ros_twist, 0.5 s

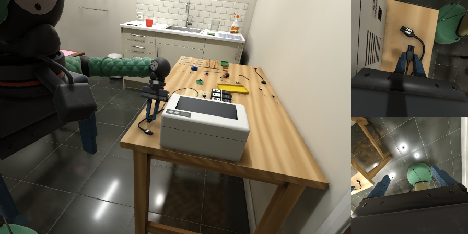R 636 83 282, 0 0 -100, 0 -100 0, 110. L 480 625 39, 6 -43 -90, -99 -15 0, 19. Base. Camera 841 -38 493, -30 81 -51, 91 40 9

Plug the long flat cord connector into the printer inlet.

right_twist: {linear: {x: 0.000, y: 0.000, z: 0.000}, angular: {x: 0.00, y: 0.00, z: 0.00}}
right_gripper: {position: 0.110}
left_twist: {linear: {x: 0.014, y: -0.037, z: 0.008}, angular: {x: 0.00, y: 0.00, z: 0.69}}
left_gripper: {position: 0.000}
cmd_vel: {linear: {x: 0.000, y: 0.000}, angular: {z: 0.000}}
